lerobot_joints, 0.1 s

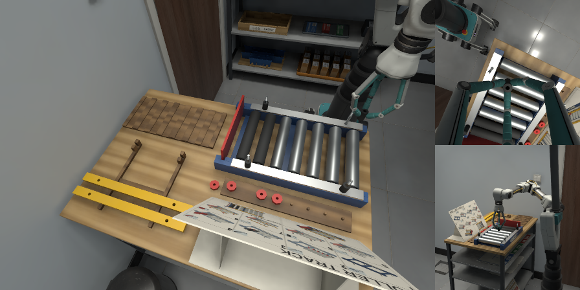R joints 117 42 -96 126 107 -88 88, 490 -100 171, 1 0 -100, 100 -9 1, 13, tips 0 -12 199, 11 7 199, -13 7 199. Torso joints 271. Base. Camera 1037 -318 683, -52 -24 -82, -32 94 -7
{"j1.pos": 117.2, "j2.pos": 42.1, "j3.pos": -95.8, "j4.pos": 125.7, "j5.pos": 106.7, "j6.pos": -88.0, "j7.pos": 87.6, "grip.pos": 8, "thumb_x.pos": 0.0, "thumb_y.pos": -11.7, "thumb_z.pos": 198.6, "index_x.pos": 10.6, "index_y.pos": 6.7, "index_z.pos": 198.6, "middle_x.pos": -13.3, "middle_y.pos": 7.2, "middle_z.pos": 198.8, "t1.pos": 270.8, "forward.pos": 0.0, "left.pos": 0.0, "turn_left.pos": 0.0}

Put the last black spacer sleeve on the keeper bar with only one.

{"j1.pos": 120.5, "j2.pos": 45.4, "j3.pos": -94.7, "j4.pos": 132.7, "j5.pos": 111.0, "j6.pos": -88.2, "j7.pos": 91.3, "grip.pos": 0, "thumb_x.pos": 0.0, "thumb_y.pos": -0.5, "thumb_z.pos": 195.1, "index_x.pos": -3.9, "index_y.pos": -1.3, "index_z.pos": 192.7, "middle_x.pos": 3.3, "middle_y.pos": -3.6, "middle_z.pos": 191.9, "t1.pos": 269.7, "forward.pos": 0.1, "left.pos": -0.2, "turn_left.pos": 0.0}
